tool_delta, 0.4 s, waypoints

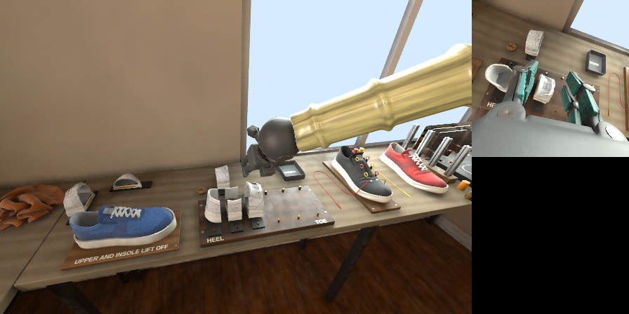R 60 360 496, -12 76 64, 98 -1 19, 55. Camera 565, 0 55 84, 100 0 0

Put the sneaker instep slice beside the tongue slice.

R514422512509500489500
